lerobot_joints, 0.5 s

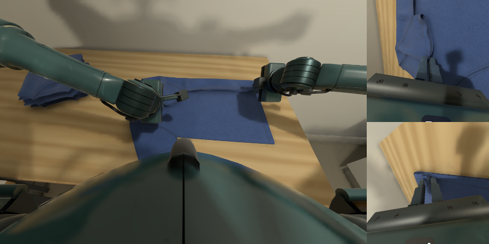R joints 102 64 -115 123 -135 61 -11, 510 -273 29, 66 -5 -75, -75 5 -66, 15. L joints 107 29 -118 132 -134 75 20, 429 79 31, 65 -5 -76, -75 6 -66, 6. Torso joints 243. Base. Head 0 54. Camera 102 0 380, 58 0 -81, 0 -100 0
{"right_j1.pos": 102.2, "right_j2.pos": 63.5, "right_j3.pos": -115.0, "right_j4.pos": 122.6, "right_j5.pos": -135.5, "right_j6.pos": 60.9, "right_j7.pos": -11.1, "right_grip.pos": 14, "left_j1.pos": 107.2, "left_j2.pos": 28.7, "left_j3.pos": -117.7, "left_j4.pos": 132.0, "left_j5.pos": -133.8, "left_j6.pos": 75.3, "left_j7.pos": 20.3, "left_grip.pos": 6, "t1.pos": 242.7, "forward.pos": 0.0, "left.pos": 0.0, "turn_left.pos": 0.0, "pan.pos": 0.1, "tilt.pos": 54.4}

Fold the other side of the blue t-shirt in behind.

{"right_j1.pos": 103.4, "right_j2.pos": 64.1, "right_j3.pos": -114.5, "right_j4.pos": 123.3, "right_j5.pos": -132.9, "right_j6.pos": 62.1, "right_j7.pos": -12.5, "right_grip.pos": 23, "left_j1.pos": 108.0, "left_j2.pos": 29.2, "left_j3.pos": -116.8, "left_j4.pos": 133.0, "left_j5.pos": -131.5, "left_j6.pos": 75.5, "left_j7.pos": 19.7, "left_grip.pos": 25, "t1.pos": 242.7, "forward.pos": -0.1, "left.pos": 0.0, "turn_left.pos": 0.0, "pan.pos": 0.0, "tilt.pos": 54.4}
